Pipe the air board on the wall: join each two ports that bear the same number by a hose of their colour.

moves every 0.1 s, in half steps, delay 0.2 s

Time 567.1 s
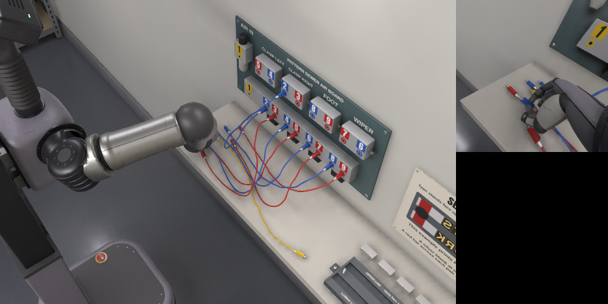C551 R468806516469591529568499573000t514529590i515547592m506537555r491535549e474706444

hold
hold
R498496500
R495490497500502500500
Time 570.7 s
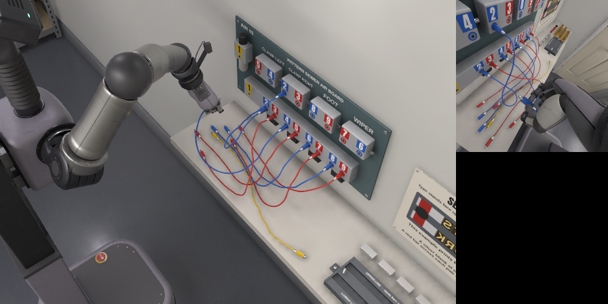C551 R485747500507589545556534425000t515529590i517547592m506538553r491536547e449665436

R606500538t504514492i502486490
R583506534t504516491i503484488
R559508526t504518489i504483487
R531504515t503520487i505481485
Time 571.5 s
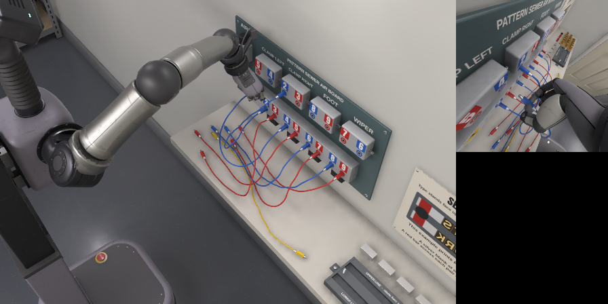C551 R510746508507589545556534424000t516529590i515547592m506538553r491536547e458675444

hold
Ri500489493r500499500
hold
hold
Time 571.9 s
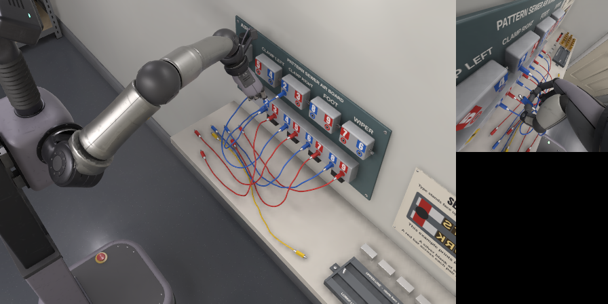C551 R510746508507589545556534424000t516529590i518547592m506538552r491537546e458675444

hold
hold
hold
hold
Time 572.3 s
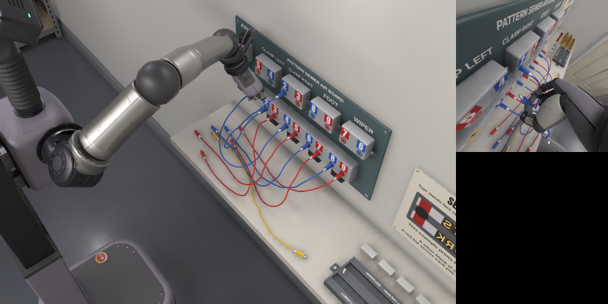C551 R510746508507589545556534424001t516529591i516547592m506538552r491536546e458675444

hold
hold
hold
hold
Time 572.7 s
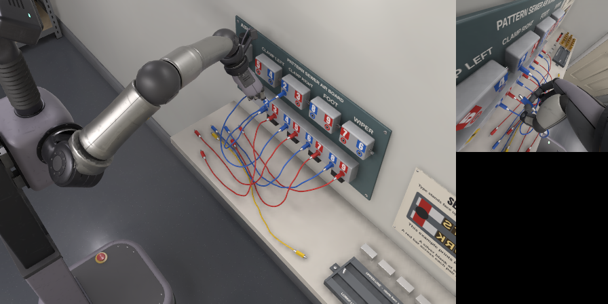C551 R510746508507589545556534424001t516529591i516547592m506538552r491536546e458675444

hold
R506500509500496500500
R515502518498492502500
R525502528498488502500
R532502531496488503500
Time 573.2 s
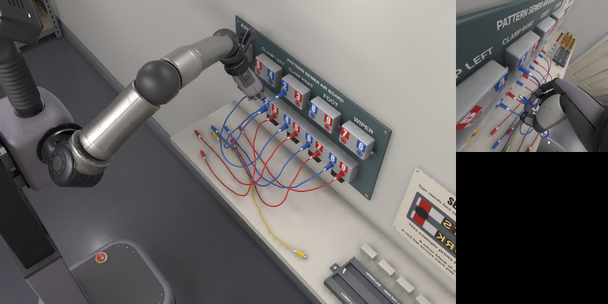C551 R510746508507589545556534425001t516529591i516547592m506538552r491536546e458675444

R527502528491492495500
R518500521486496490500t501511493i502490494
R509496515476498480500
R504494510471500475500
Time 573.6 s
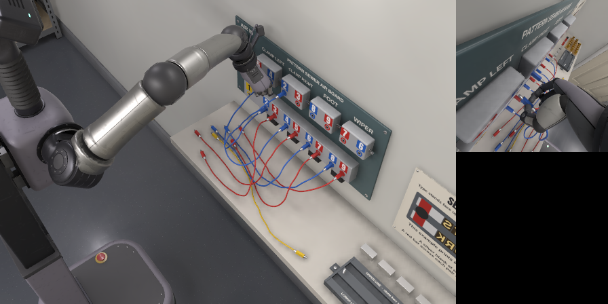C551 R515747513503590544561533428001t516529591i516547592m506538552r491536546e461680448

R504496510466500469500t502514492i503488493e464504563
R502498512466500469500t502516490i503486490
R502498510471500473500t503518489i504484489
R504498510478500479500t503520487i504482487
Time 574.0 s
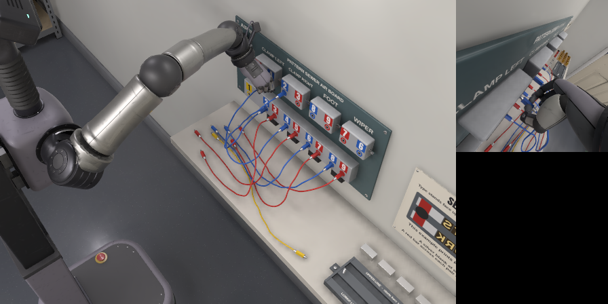C551 R517747514516595527564511424001t515529591i515547592m506538552r491536546e456682460

R503498508487500486500t503522485i505481485
Rt503522484i505480483
hold
hold
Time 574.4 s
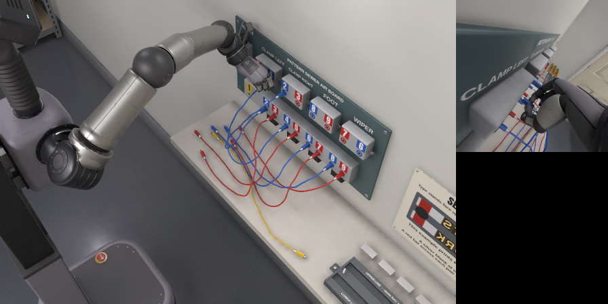C551 R517747514526595515564495424000t515530591i515547592m506538552r491536546e453683464

R504498510509500503500t504525481i506477480
R506496513517500505500t505527477i507475476
R509494515528498511500i507475475
R511494514535498516500t505527476
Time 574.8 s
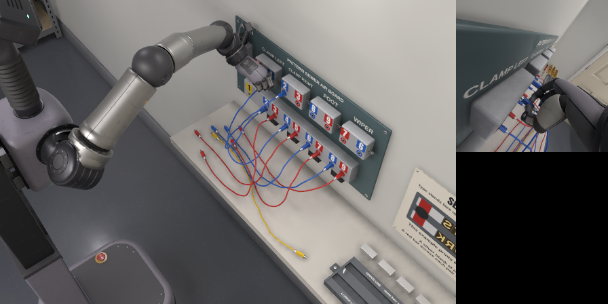C551 R517747514527595515564494424000t515530591i515547592m506538552r491536546e453683464

R509494517538498522500
R509492517539500524500
R509492517534500522500
R509492517527500517500
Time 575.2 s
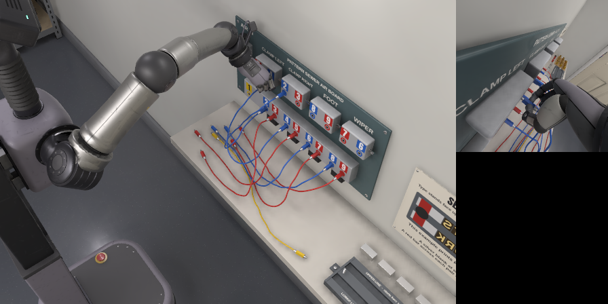C551 R518747515519593532564513424000t514531590i515548592m506538552r491536546e456681458

R507492519513498504500
R506492521497498492500
R504492522482498481500t507524479i508472474
R500494520475500474500
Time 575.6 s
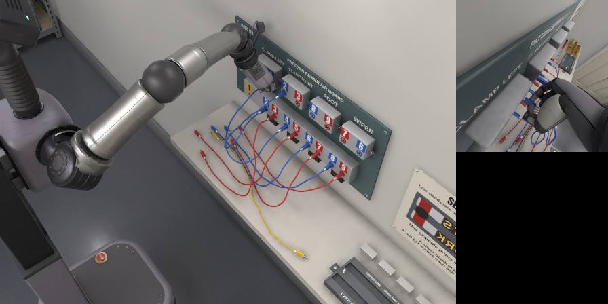C551 R518746516510588546561531427000t512533589i515550593m506538552r491536546e460682452

R500496522470500471500
R502496522470498471500
R502496522471498473500
R503496520476498478500
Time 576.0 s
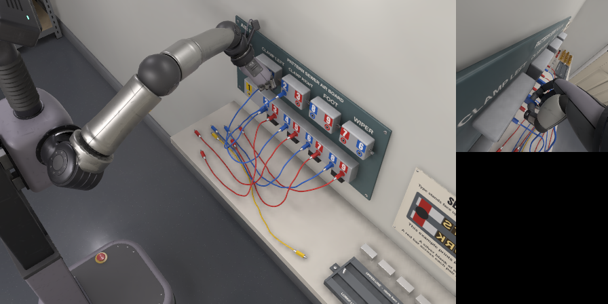C551 R518746516520592534563515424000t513535589i515551593m506538552r491536546e456682458

R503496520485498484500
R505496517492496491500e487502519
hold
hold
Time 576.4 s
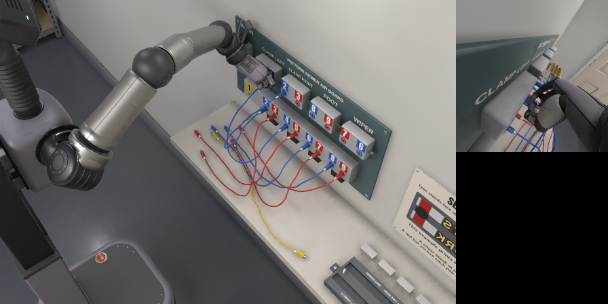C551 R518747516532593520563495423000t512535589i515552593m506538552r491536546e453683465

hold
hold
R505494517509496503500
R507494517516496509500
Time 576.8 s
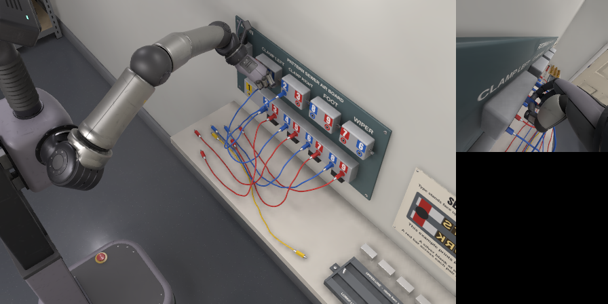C551 R518747516533592519563493423000t512535588i515552593m506538552r491536546e452683466

R507492517525496516500
R509492517530498521500
R509490517535498524500
R509490517537496524500
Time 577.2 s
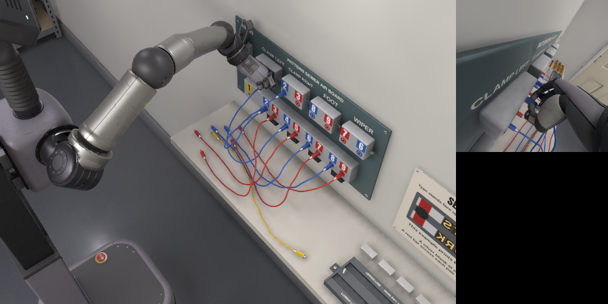C551 R518746516527592528564504423000t512535589i515552593m506538552r491536546e453682463

R509490517532496523500
R507490517527496517500
R507490517518496511500
hold
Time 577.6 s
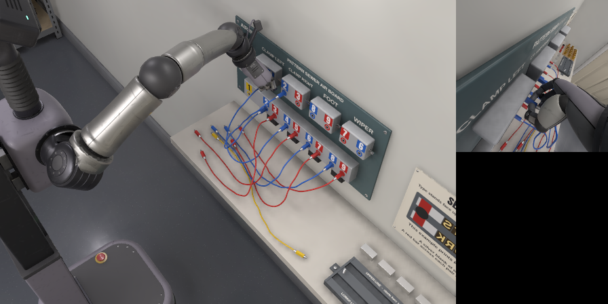C551 R518746517513588546561529426000t512535589i515552593m506538552r491536546e459681454

hold
hold
R504494511
R501498506t506518486i506475482
R498498502t502507496i502490496
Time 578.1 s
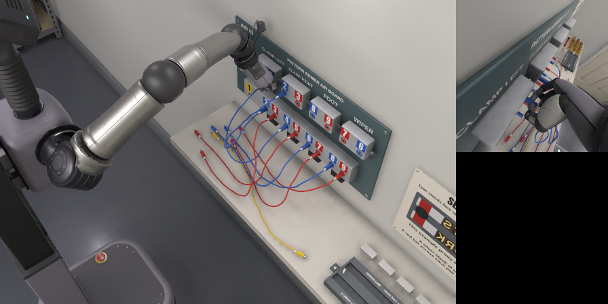C551 R518746517511586549560534427000t512535589i515552593m506538552r491536546e460681452

R496498503502498500500t500499500i500501500
Rt500498500i500503500
Rt500500499i500501500
R496496499t500498500i500501500
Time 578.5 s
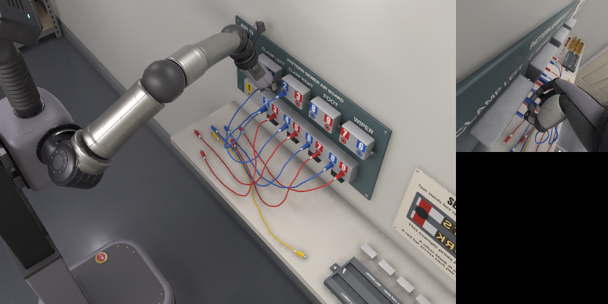C551 R518746517511586550561534428000t512534589i515553593m506538552r491536546e460680450

R490490492t500491500i499505499m500500502r500499501
R478476478t501490501i499506499m500499505r500499504
R461464462500496498500t502492501i500504499r500498505
R441450454499490496500i500498500m500500505r500498506
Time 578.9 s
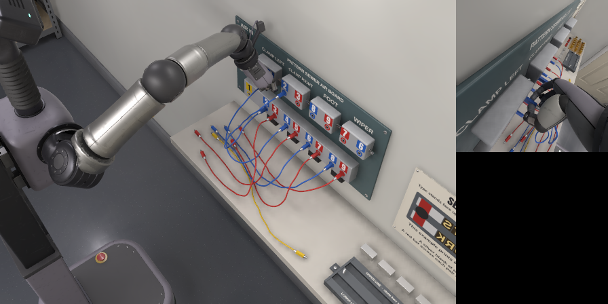C551 R518745516511586550561534429003t512531589i514555593m506538553r491536546e460680449

R423448453499482492500i500496500m500500505r500499505e457436430
R407450466498474488500i500496500m500500505r500500504e448436436
R395458482495466485500
R390470497493464481500
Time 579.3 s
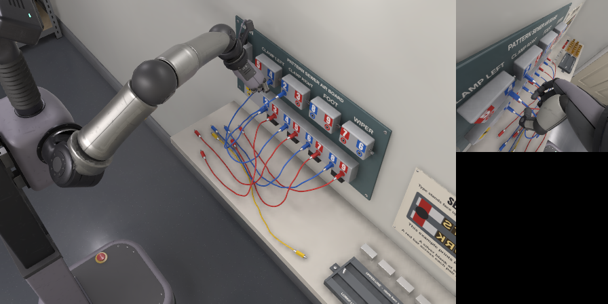C551 R510739510510586551565533432011t514524590i514557592m506537559r491533553e456671440

R388482508492464477500
R389500514492466475500
R391514517492466475500e449472509
R400534520494466475500e473488517
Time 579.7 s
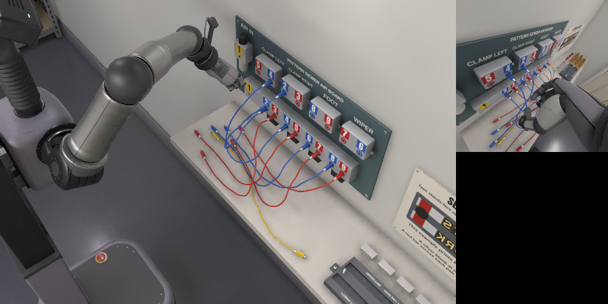C551 R492733508509586550581523445010t514523590i514555592m506537562r491534555e446662433

R406550521495466474500e496502523
R418568520498464476500e503508538
R430582520500462480500
R446592518501460484500
